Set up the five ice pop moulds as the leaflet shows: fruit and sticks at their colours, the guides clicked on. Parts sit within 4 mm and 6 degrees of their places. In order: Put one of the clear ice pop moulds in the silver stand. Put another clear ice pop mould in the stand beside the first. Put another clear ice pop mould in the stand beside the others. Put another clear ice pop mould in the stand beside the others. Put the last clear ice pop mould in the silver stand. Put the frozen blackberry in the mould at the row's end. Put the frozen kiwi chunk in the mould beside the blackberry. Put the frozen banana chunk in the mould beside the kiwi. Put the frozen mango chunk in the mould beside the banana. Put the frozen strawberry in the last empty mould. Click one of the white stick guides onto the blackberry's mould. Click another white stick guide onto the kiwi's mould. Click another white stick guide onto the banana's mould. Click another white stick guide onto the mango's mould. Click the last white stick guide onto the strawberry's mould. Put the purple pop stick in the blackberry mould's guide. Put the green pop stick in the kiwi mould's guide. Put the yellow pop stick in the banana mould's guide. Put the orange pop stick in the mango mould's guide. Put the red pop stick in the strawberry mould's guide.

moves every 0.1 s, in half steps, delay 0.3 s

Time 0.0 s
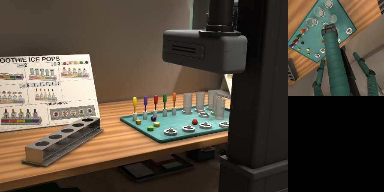C512 R580539616500600501586499551128e580425572

hold
B500496506
B500487521
B500477539
B499470550
B498469550
B497476539
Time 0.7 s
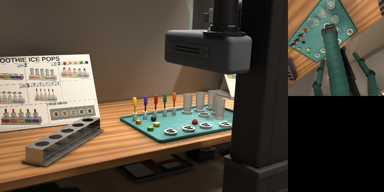C512 R577539618501600501584499555128e580425574

B498488521
hold
hold
hold
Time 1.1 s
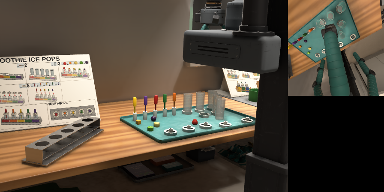C512 R570539623500600501576499565128e577425580

hold
hold
hold
hold
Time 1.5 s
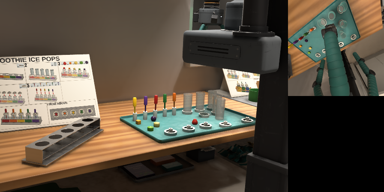C512 R569539623500600501575499566128e577425580

R489486510500512500460
R481474519500528500460
R474474526500550500460
R470480527500570500460
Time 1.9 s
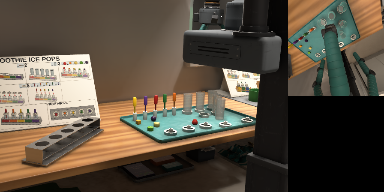C512 R569539623500600501576499565128e577425580

R472482527500578500460
R474484526500578500460
R474486526500578500461
R472486527500578500500
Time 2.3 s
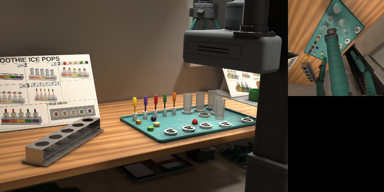C512 R563533629500600501596500527105e573425581

R472486527500578500500
R472486527500576500500
R472488527500566500500
R473488524500550498500
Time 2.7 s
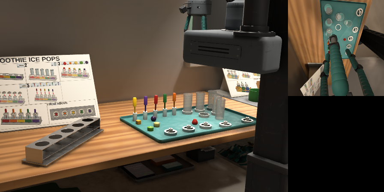C512 R558530634500600500597500475073e568427584

R484492517500528498500
hold
R500500500
hold
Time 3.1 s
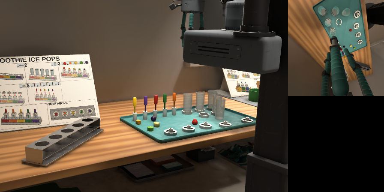C512 R552527640500600500573500432061e563429587

hold
R500506500
R500516500e506516499
R500528500e506530497
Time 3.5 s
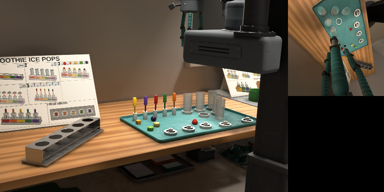C512 R551527640500600500571500429061e562430588

R502538500e502538498
R500546500e500540500
R498548500e500542502
R500544500e500540500
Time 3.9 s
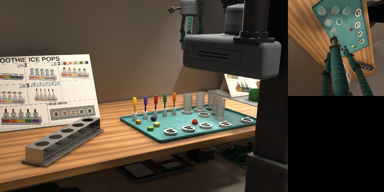C512 R551531640500600500571500429061e562433588

R500540500e500540500
R500540500e500540500
R500542500e500540500
R500540500e500538498
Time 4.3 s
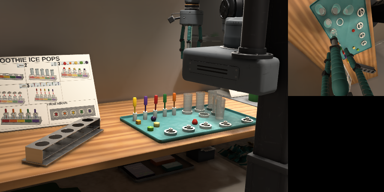C512 R551542640500600500571500429061e562442588

R500536500e502538498
R500538500e502538498
R500538500e500538500
R500540500e500538500
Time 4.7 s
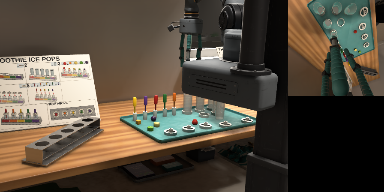C512 R551549640500600500571500429061e562451588

R500536500e500536498
R500536500e500538498
R500538500e500540498
R500542500e500542500
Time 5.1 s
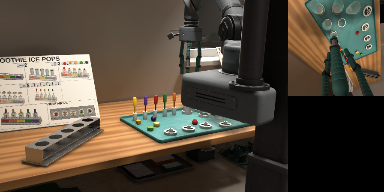C512 R551558640500600500571500429061e562459588

R500542500e500540500
R500540500e500538500
R500536500e502538498
R500528500e501536496
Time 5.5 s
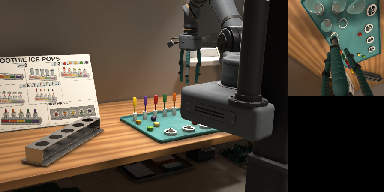C512 R551568640500600500571500429061e562468588

R500518500e501526496
hold
hold
hold
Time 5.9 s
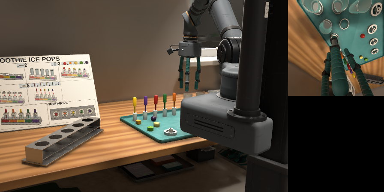C512 R551575640500600500571500429061e563476588

hold
hold
R502512502
R503526504500502500500
R502542502
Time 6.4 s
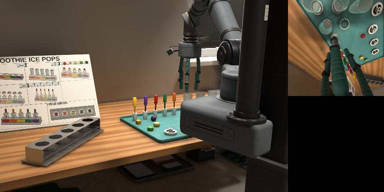C512 R551575640500600500571500429061e563478588

R500550500
R500540500
R500528500502500502472
R500514500
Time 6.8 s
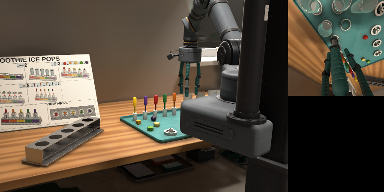C512 R551580641500600500570499429061e562480590

R502504500500500500500
hold
hold
hold
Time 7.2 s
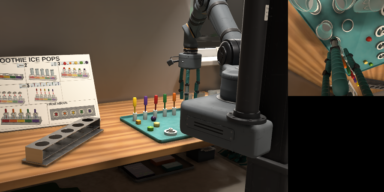C512 R551587641500600500570500429052e562482592

R500498500
R500480500
R498458500
R495426497
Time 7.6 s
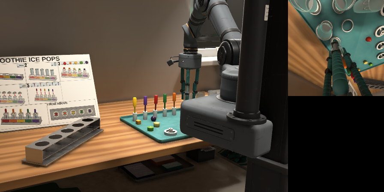C512 R552587641500600500570500429038e562482592

R488402488
R474390474
R457392456
R437414437
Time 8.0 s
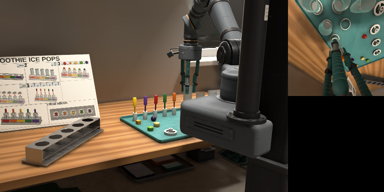C512 R551575640500600501570501429038e563478588

R423440419
R411470411
R409492407
R408508405
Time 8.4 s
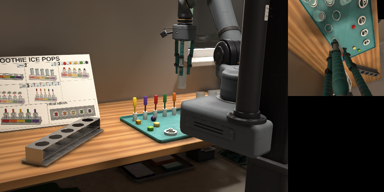C512 R541554629500600501570501429038e560468576

R408514405
R408516405e465492457
R410514407
R410514407
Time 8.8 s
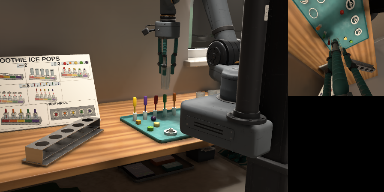C512 R521553609500600501570501429038e551462562

R409514407498500500500
R410516407
R410516407
R411516409
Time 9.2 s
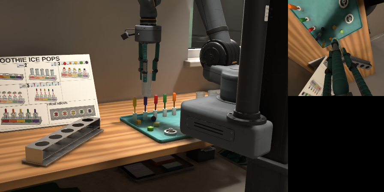C512 R501556588500600501570501429038e543460553

R411516409
R409516407
R409514407
R409514409
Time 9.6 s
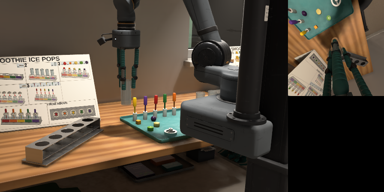C512 R482560568500600500570500429038e530460545

R409516409
R409516409
R409514407500500502500
R411514409
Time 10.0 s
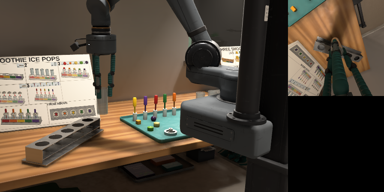C512 R462563547500600500570500429038e515463536

R411516411
R416516416
R423514425
R443508444
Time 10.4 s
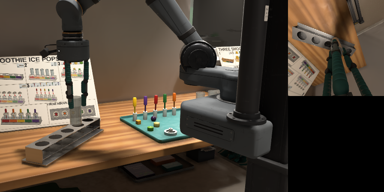C512 R442566527500600500570500429038e498469525

R462506465
R483502484
R495500497500500500500
hold
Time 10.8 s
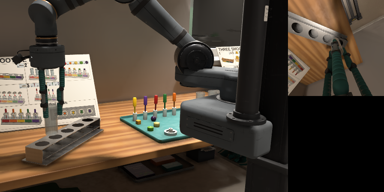C512 R429569513500600500570500429038e485478514

hold
R491506491
R483514480
R480530479
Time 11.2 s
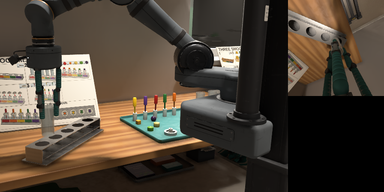C512 R426569511500600500570500429038e483479512

R486544486e484528499
R493552495e486526504
R500552500
R500544500
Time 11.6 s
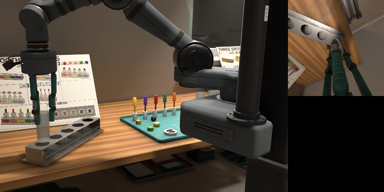C512 R423574507501600501570500429038e480482510

R500532498498500500514
R500516500
R500504502500500502500
hold
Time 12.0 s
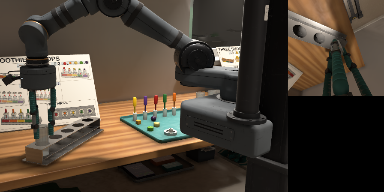C512 R423584506500600500570500429038e477488510

hold
hold
R500496500
R500480500
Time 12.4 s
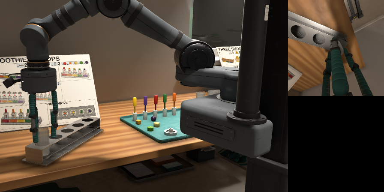C512 R423585507500600500570500429052e477488511

R502460502500500500509
R514434510500498500500
R527418520500494498500
R555430538500488498500
R579458554500484500500
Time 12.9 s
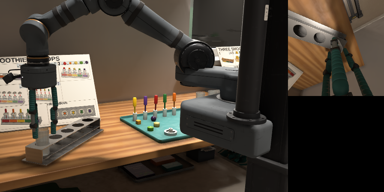C512 R423581507499600500570500429053e478486511

R598484568500480500500
R605498573500478498500
R606504572499476496500
R606506570499474496500
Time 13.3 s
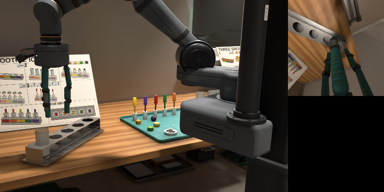C512 R434567514499600500576501435061e490474517

R606506572500474498500
R606504572500472498500
R605504573500470498500
R604506571500470498500
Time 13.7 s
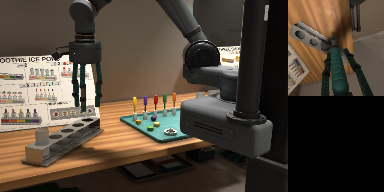C512 R456568530499600500586501449061e508465527

R604506571500470498500
R605506573500470498500
R605506573500470498500
R604506571500468498500
